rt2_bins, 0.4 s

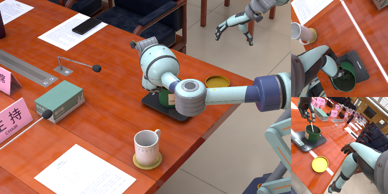R 465 -73 965, -1 0 -100, 97 26 -1, 96, tips 15 -21 117, 21 115 119, 4 116 120, -13 115 117. L 610 249 885, 4 -70 -72, 12 -71 70, 8, tips 15 -30 124, 15 -64 125, 7 -43 74, -10 -40 66. Camera -331 1417 2041, 51 -59 -63, -78 -62 -5

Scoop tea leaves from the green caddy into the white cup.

0 128 128 128 128 128 128 0 128 128 128 128 128 128 128 128 128 128 128 128 127 129 127 142 135 114 233 128 128 128 128 128 128 128 128 128 128 128 128
